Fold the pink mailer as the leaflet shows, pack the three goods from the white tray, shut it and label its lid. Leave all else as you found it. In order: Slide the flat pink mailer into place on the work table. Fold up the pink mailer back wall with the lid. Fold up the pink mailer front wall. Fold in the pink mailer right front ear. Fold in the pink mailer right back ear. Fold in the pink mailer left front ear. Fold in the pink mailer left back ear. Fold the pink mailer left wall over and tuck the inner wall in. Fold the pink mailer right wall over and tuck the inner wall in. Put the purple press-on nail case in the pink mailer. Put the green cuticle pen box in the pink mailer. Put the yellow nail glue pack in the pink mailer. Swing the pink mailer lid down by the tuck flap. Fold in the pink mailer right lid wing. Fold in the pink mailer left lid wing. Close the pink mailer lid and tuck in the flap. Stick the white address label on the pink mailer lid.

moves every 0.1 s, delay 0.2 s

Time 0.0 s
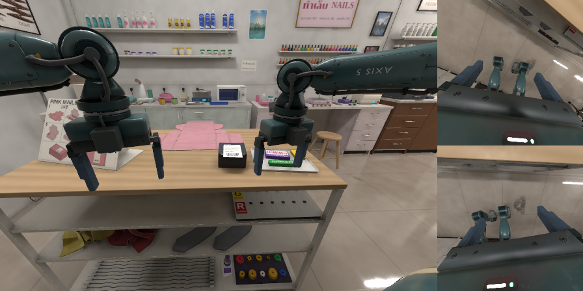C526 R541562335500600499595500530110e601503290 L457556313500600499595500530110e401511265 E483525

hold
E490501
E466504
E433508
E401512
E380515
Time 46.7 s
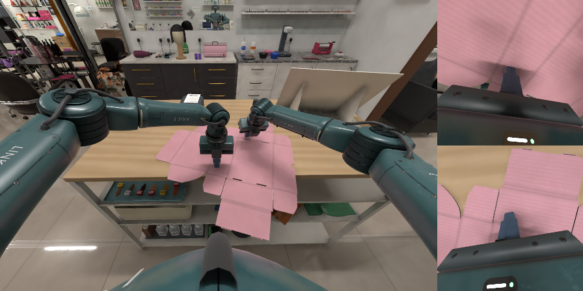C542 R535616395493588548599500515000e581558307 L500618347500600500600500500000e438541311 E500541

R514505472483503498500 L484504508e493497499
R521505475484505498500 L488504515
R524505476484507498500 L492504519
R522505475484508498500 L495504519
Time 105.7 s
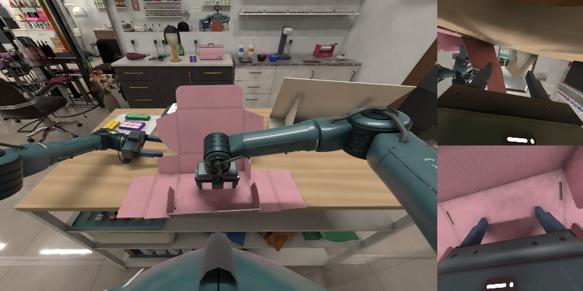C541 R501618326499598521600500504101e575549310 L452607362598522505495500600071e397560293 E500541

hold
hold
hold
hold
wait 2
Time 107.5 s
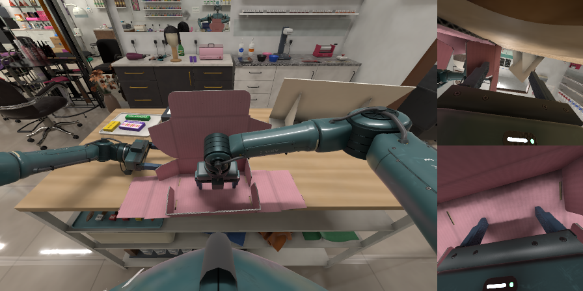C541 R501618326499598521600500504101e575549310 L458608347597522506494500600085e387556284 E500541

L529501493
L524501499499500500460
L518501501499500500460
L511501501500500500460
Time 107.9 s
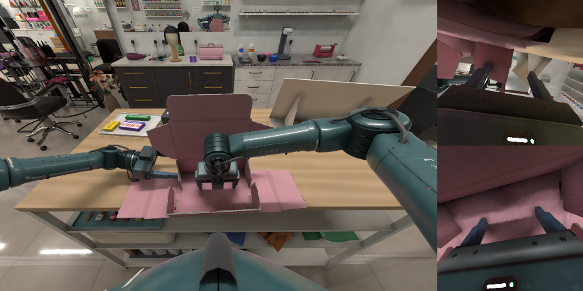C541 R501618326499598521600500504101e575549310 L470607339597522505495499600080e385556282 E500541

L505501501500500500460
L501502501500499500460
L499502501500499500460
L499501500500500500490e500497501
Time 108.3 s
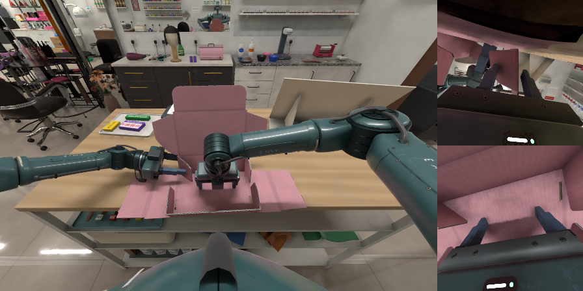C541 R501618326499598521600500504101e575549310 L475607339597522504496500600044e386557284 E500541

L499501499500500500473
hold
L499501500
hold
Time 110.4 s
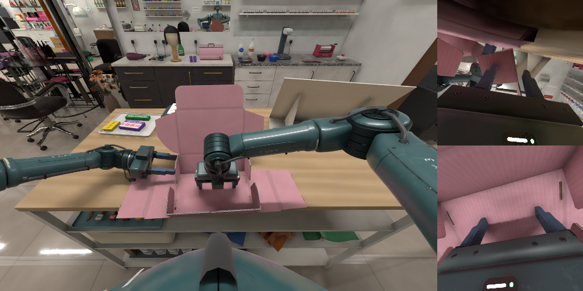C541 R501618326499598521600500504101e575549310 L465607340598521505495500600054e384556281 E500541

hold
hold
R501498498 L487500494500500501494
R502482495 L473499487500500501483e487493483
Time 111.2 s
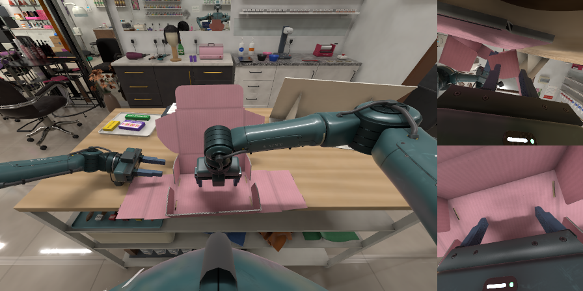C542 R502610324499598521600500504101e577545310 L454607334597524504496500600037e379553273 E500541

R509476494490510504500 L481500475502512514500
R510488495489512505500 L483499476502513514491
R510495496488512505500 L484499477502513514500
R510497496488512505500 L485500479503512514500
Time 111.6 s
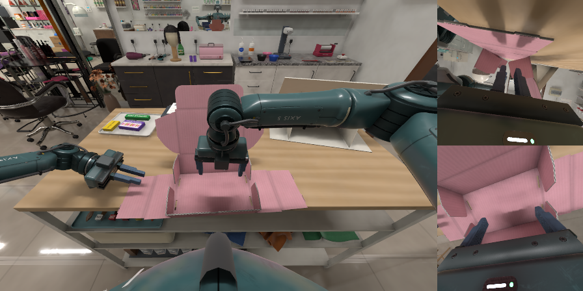C542 R504593320497599512600503496101e581537308 L442606322591540491511497599018e374547265 E500541

R510496496488513505500 L486500480505512512500
R510496496487513505500 L487500483508513510497
R510496496487513505500 L489501486510513508500
R510496496488513505500 L491501488511513507495
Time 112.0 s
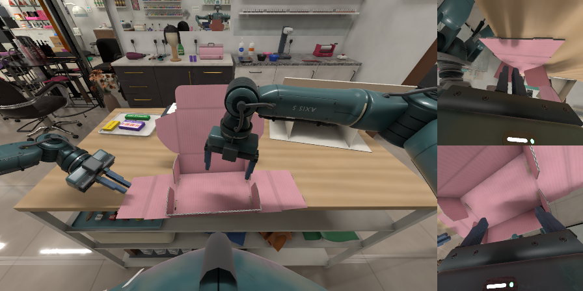C542 R509591318490599495597509475101e588540306 L435605313578558478530496595009e372543260 E500541

R509496496488512504500 L492501490512513505500
R509496496488512504500e513503493 L493500492513513504500
R509496497488513505500 L494501492513512504500e498498489
R509496497488513506500 L494501493513512504500
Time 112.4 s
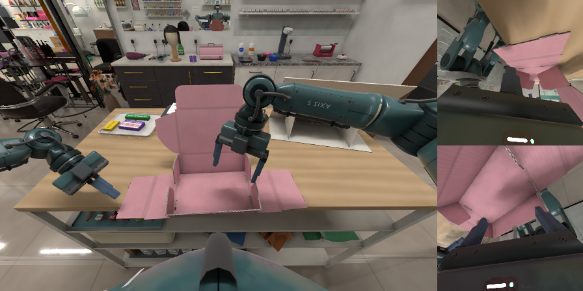C542 R513589317480596479589509455101e594543303 L430606307567570474549484585000e370543255 E500541

R509496497488512506500 L495501494513512503500
R508497498489512507500 L495501494514512502500
R506498499490512508500 L495501494514512502500
R505499500490512509500 L495501495514512503500
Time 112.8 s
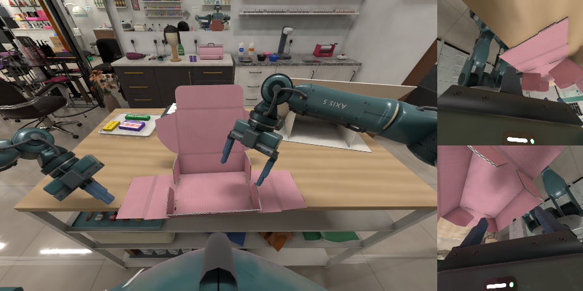C542 R517587315467589467578505437101e601546299 L428606304558579478565471570000e369543249 E500541

R504500501491511511500 L495502496513512503500
R504501502492511512500 L496502495513512502500
R503502503493511512500 L496502495514512502500
R503502503493511512503 L496503495514512502500
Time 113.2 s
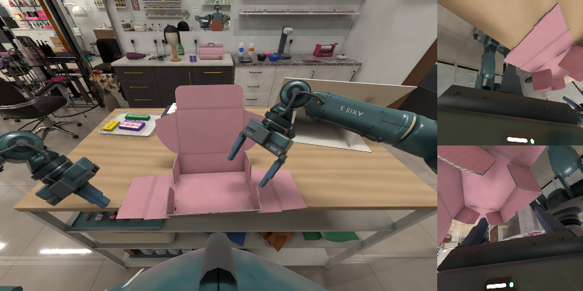C542 R519586315449577462564505423101e609551293 L426607302551585486578461549000e368544243 E500541

R502502504494511513500 L496505495513511502500
R502503505494511514500 L496508495513512502500
R502503505495511514500 L496513496513511502500
R503504505495511513500 L497520497512510502500
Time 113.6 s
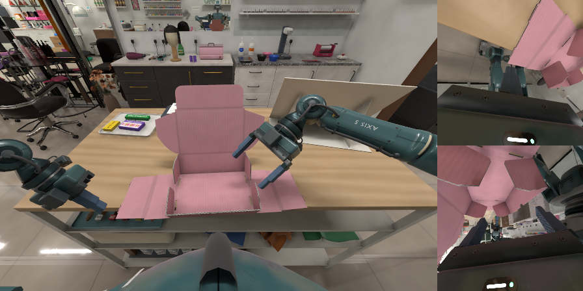C542 R520587317429561465549507413104e616557286 L424608300547588495586455525000e368546235 E500541

R503503505494510513500 L499528498507506501500
R502503506494511514503 L500532500
R502503506495511514500 L500530501
R502503505495511514500 L501524501
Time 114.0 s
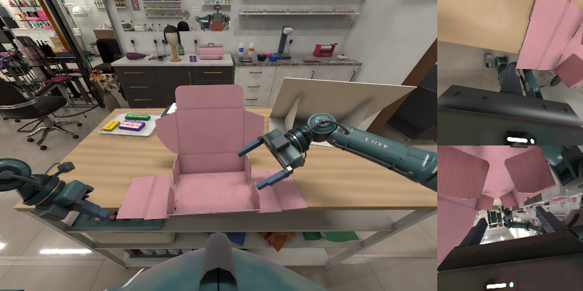C542 R521588319413542474532507406104e620563279 L423616299545589504589455505000e368548231 E500541

R501503505494511513500 L500513500500500501500
R498505505495510513500 L500504500
R491507504496508510500
R484510502497505506500
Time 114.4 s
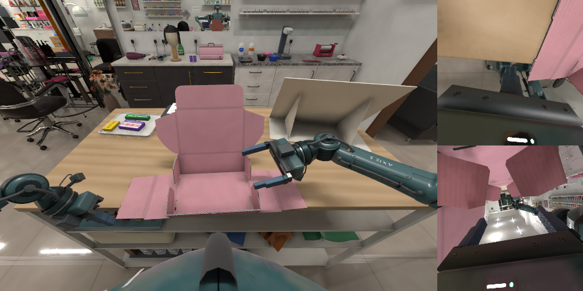C542 R522589322403521487514504401107e623569271 L423627299545589503589455505000e368547236 E500541

R487513500e494509504
R496516500500500501497e496506502
R499512500
R498506499501500499484
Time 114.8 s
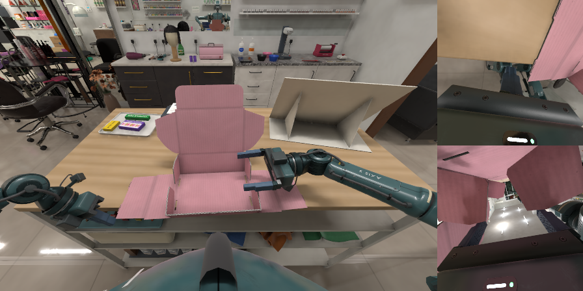C542 R517594323401510494506500400107e621575270 L423627299545589503589455505000e368547236 E500541

R498508498500500499500
R499508498500500500482
R499508498
R499507499500500499485
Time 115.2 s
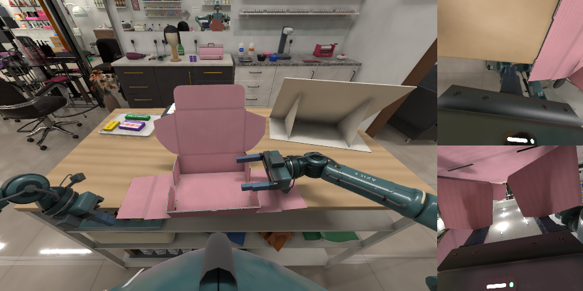C542 R517596323401510494506501400087e620576270 L423627299545589504589455505000e368547236 E500541

R499507499
hold
hold
hold
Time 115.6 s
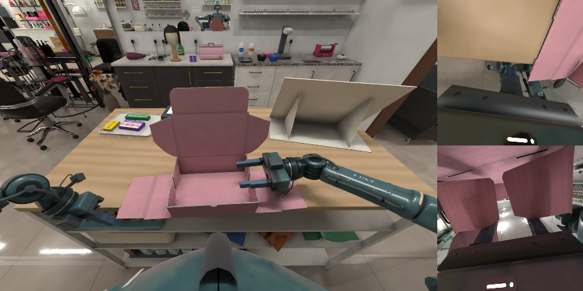C542 R516597322401510495506501400063e620577270 L423627299545589503589455505000e368547236 E500541

hold
hold
hold
L500499500
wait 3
L509499501
L516497502
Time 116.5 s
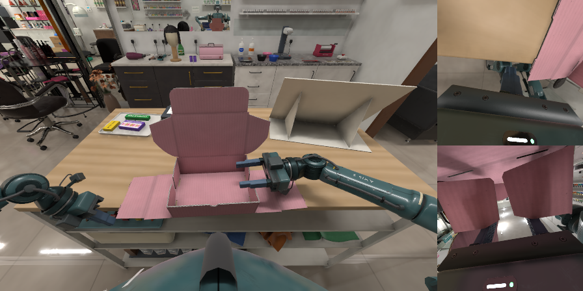C542 R516597322401510495506501400063e620577270 L423626299545589504589455505000e368547236 E500541

L513487502
L507475502500500499500
L506470501500500497500
L508470500500500497500
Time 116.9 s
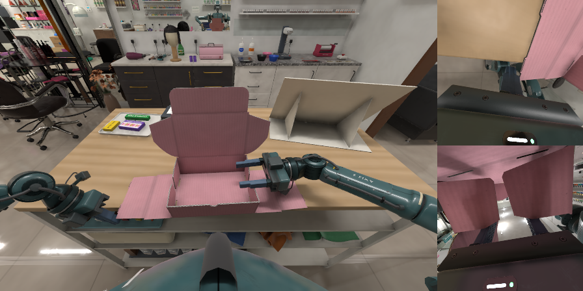C542 R516597322401510495506501400063e620577270 L428624299545589503589455505000e368547238 E500541

L512471500500500497500
L514471501500500496500
L516473501
L518474501
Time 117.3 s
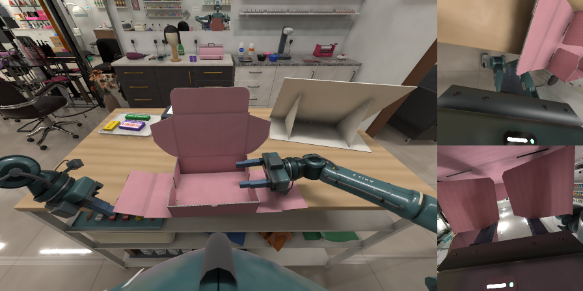C542 R516597322401510495506501400063e620577271 L431611299548588504588452505000e368547234 E500541

L520475501
L522477502
L524479502
L525480501
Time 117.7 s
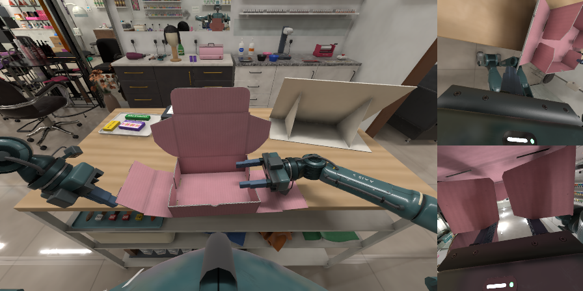C542 R516598322401510495506501400063e620577271 L438599300549587504587451505000e368545237 E500541

L526481501
L526483502500501499527
L527486503e506486524
L529489504500500500540
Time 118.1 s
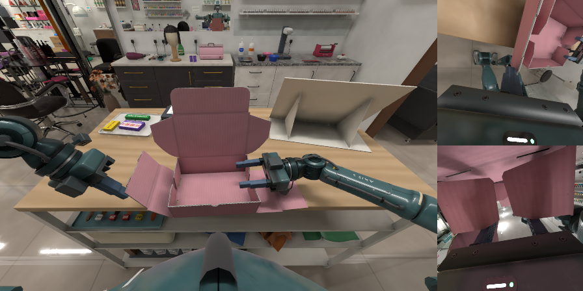C542 R516598322401510495506501400063e620577271 L448590300549587504587451505000e368542245 E500541

L529495505500499500540
L529503505500500499540
L526511505501500499540
R501504499500500500495 L524517506501500499540
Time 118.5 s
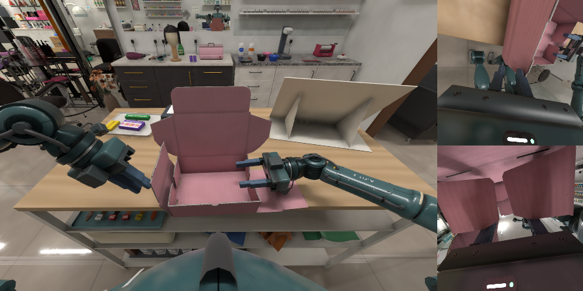C542 R516597322401510495506501400063e620577271 L460585302549587503587451505030e372536257 E500541

R501506499 L520522506500500498533
R501507499499500500488 L516525507500500498529
L512528506500500501500
R500505499499499500492 L508529505500500505500
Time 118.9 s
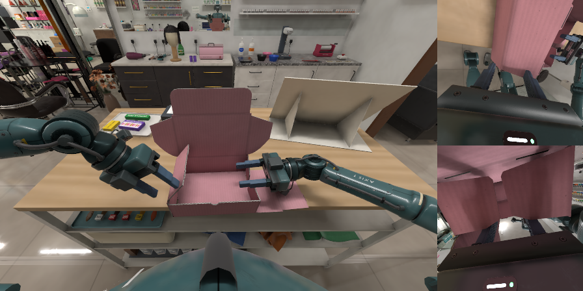C542 R516598322401510495505501400057e620577270 L471592304551586503586449505065e376535268 E500541

L504528503500499511489e517496526
L499525502499499516467e522491529
L496521502499500518500e523489528
R501504500 L493516501499500519460
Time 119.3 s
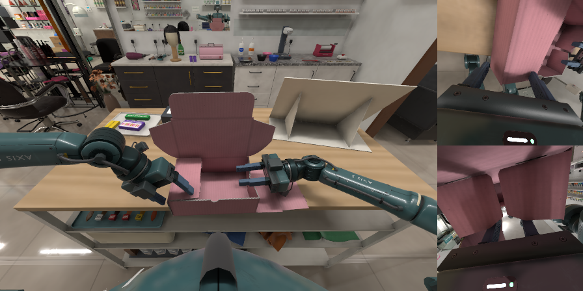C542 R516599322401510494506500400041e620577270 L474604306545589503589455505085e382536278 E500541

R501504500500500499500 L491511500499499519462
L491508500499499518460
L491505500499500516463
R500503500 L493502500499500513460
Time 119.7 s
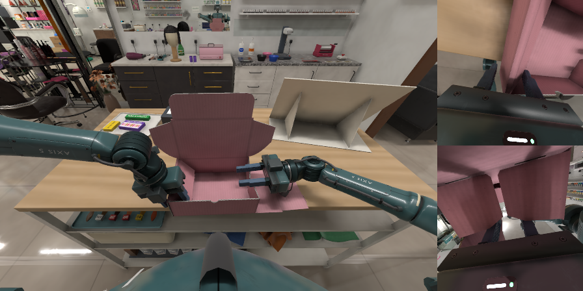C542 R516599322401510494506500400041e620577270 L472611306519598502598481506049e393532290 E500541

L496500500500500508500
L500499500
hold
L501500500
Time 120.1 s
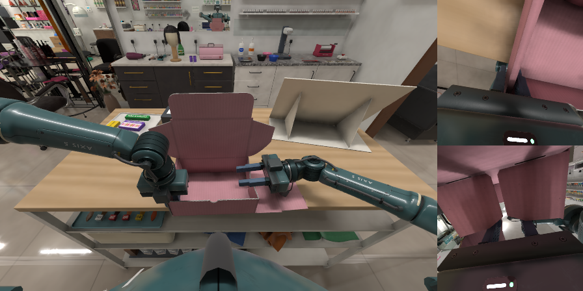C542 R516599322401510494506500400040e620577270 L469613306500600501600500506015e401529295 E500541

hold
hold
L501503500492500500506
L501505500485500499500
L500506500482500500500
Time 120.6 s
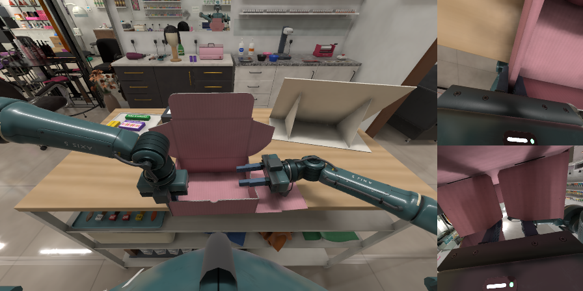C542 R516599322401511494506500400041e620577270 L469612306500600502600500505009e401529295 E500541

L500508500482501500500e507509507
L500509500482501499500
L500510501483500499500
L500512501489500500500
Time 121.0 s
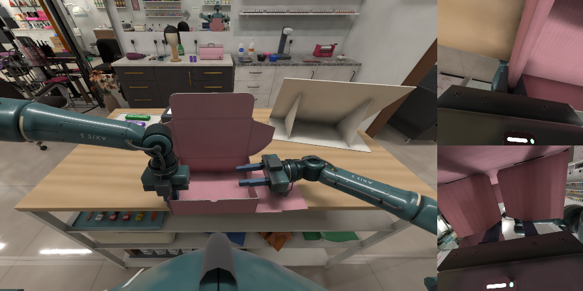C541 R516599322401511494506499400041e620577271 L469614305500598479600500503009e402532297 E500541

L500515501
L500516500500499500500
L500518499
L500517498
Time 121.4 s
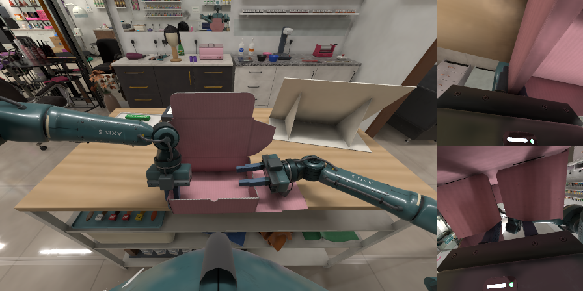C541 R516599322401511494506500400041e620577271 L469616306501593464600500502009e405536300 E500541

L500517498
L500516497
hold
hold
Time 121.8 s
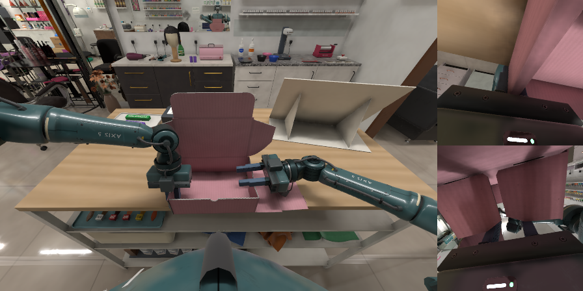C541 R516599322401511494506500400040e620577271 L469617307501595468600500502009e405536300 E500541

hold
R508494499500498498460 L500508496
R518486496501496495500 L500503496
R532487492502493491500 L500502496
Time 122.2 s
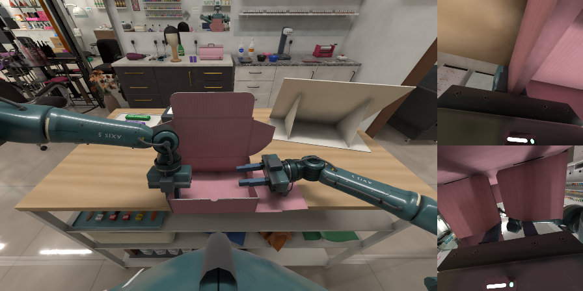C541 R516599322401511494506500400040e620577271 L469617307500595469600500502009e405536300 E500541

R545494489503490488500 L499501496
R552498488503489486500
R553499488503489485500 L499503496
R552500487503488485500 L499503495
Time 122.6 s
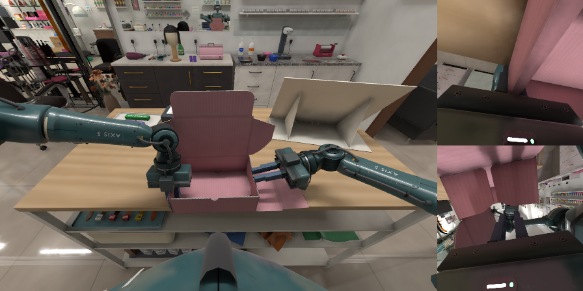C542 R530595319404523485515501401013e626568267 L469616306501595467600500503009e404536299 E500541

R550501488505488486500 L498503494496502501500
R537503490508488489500 L498504494
R526505492511488492500 L498504494496502500500
R518506493513488494500e503491496
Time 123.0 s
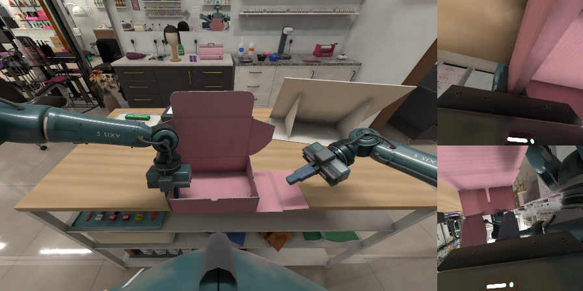C542 R552594313415544472532502405000e631560261 L469616306501594467600500502009e404536299 E500541

R514507493514489495500 L499505495
R511507494514489495500
R510508495514489496500
R508507495514489497500
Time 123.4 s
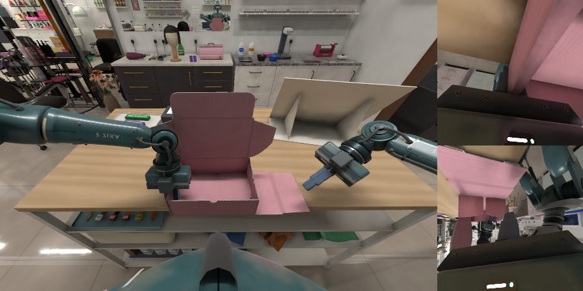C542 R561597310425558468549515414000e632556259 L469617305500595468600500501009e404536299 E500541

R507508495514489497500
R507508496514489496500
R507507496515490496500
R507507496515490497500
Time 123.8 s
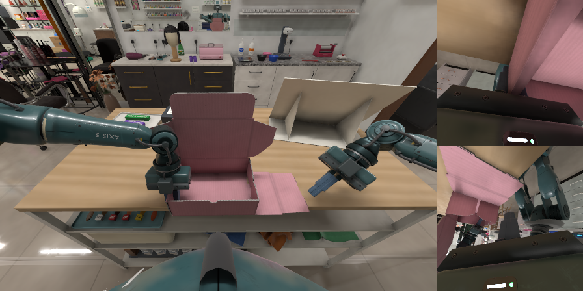C542 R565600307434569470563530429000e633555256 L469617305500595468600500501009e404536299 E500541

R507507496514489497500
R507507496514489497500
R507507496515489497500
R507508496514489497500
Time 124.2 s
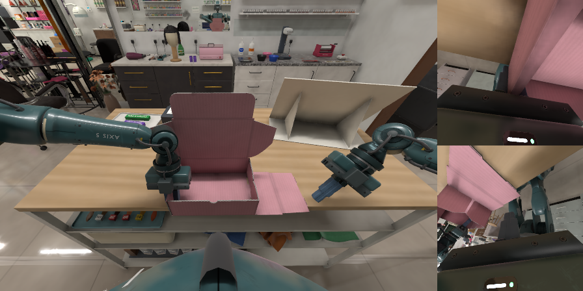C542 R568603305442578477575540448000e635553252 L469617305500595468600500501009e404536299 E500541

R507508497514490497500
R507510497515490497500
R506512497515489497500
R506516497514489497500
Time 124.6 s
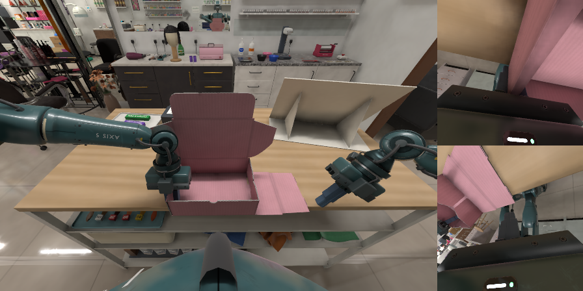C542 R571607304449585486584546471000e636550246 L469617305500595468600500501009e404536299 E500541

R505520497513490497500
R503527499509493497500
R500532500504497499500
R498530501
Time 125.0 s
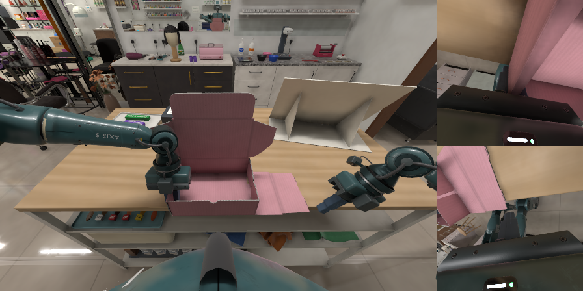C542 R574613302454589498589546496000e637547241 L469617305500595468600500501009e404536299 E500541

R498524501
R499513501
R500504500
hold
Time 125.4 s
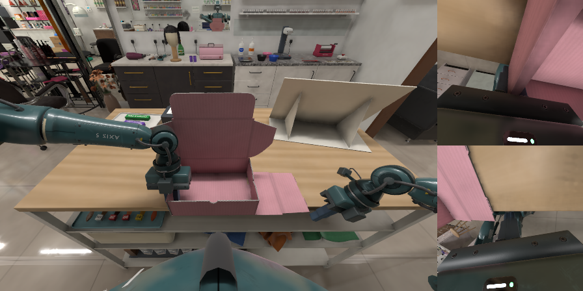C542 R574626302454589500589546500000e637551243 L469617305500595468600500501009e404536299 E500541

hold
hold
hold
R500499500
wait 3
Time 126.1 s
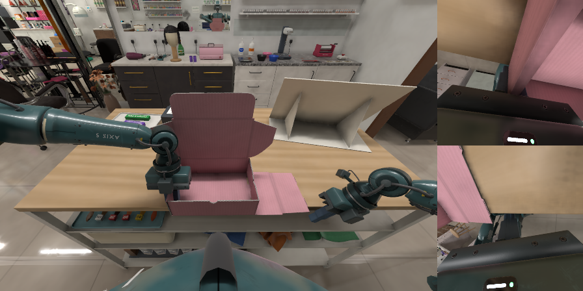C542 R574627302454589500589546500000e636551243 L469617305500595468600500501009e404536299 E500541

R492500503
R485498506500499500500
R486488505
R491477502
R493471501500500501500
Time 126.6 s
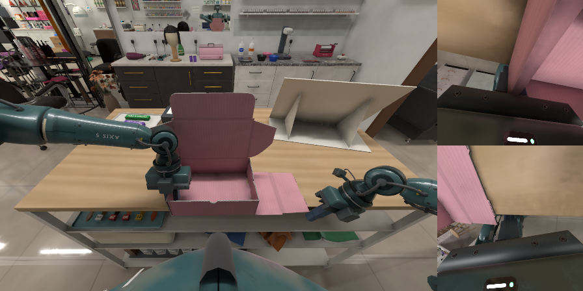C542 R570626303454589500589546500000e636552245 L469617305500595468600500501009e404536299 E500541

R490470501500500503500
R488471501500500504500
R486471501500500504500
R484472502
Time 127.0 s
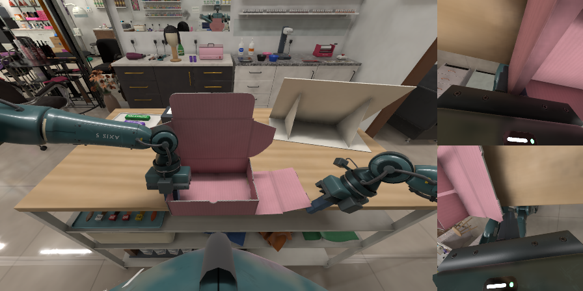C542 R567615304453588500588547500000e636550245 L469617305500595468600500501009e404536299 E500541

R482474503
R480475503
R478477502
R477479501e497502517
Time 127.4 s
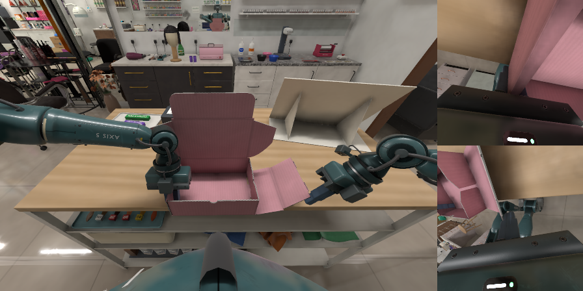C542 R561602304451587500587549500000e636550247 L469617305500595468600500501009e404536299 E500541

R475480500e495500521
R475481500e493503522 Le504502502
R474483501500500501526
R472486501
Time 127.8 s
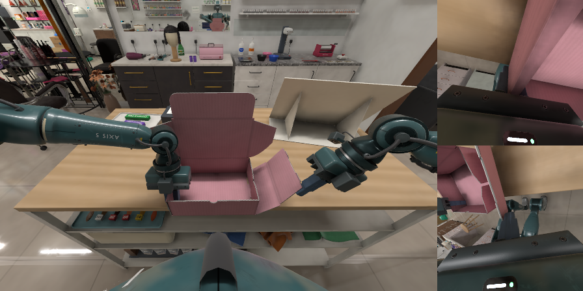C542 R551592305451587500587549500000e634551255 L469617305500595468600500501009e404536299 E500541

R471489502500500500540
R471495503500500500540
R471501503500500501540
R473509504500500501540
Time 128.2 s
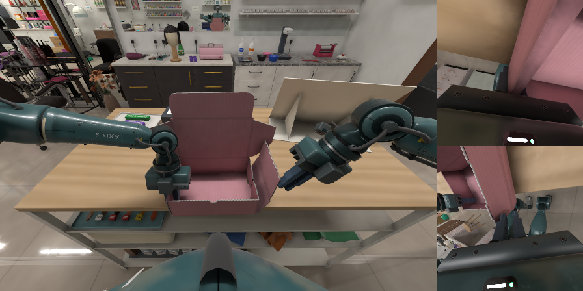C542 R540586305451587500587549500017e630554267 L469617305501595468600500501009e404535299 E500541

R476516505500500502540
R479522505500500502537
R483525505500500502533e491510509
R487528505500501500500
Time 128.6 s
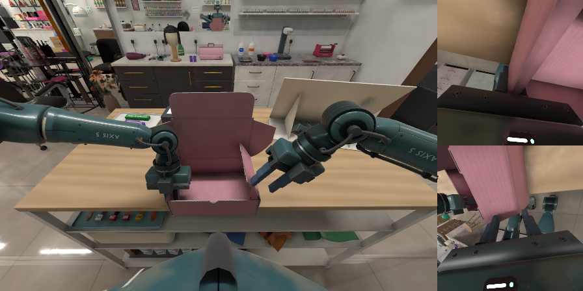C542 R528590306449586499586551501053e623558277 L469617305500595468600500501009e404535299 E500541

R491529505500501496500
R496528503500500489493
R501526502501500484468
R505520501501500482500
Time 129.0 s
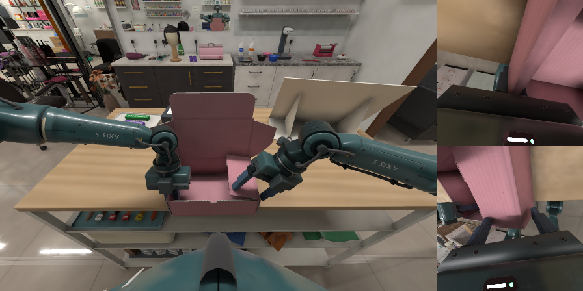C542 R522601308450587499587550500086e618563281 L469617305500595468600500501009e404535299 E500541

R507515501500500481460
R508512501500501481490
R509510500500501482490
R509506500500500484490
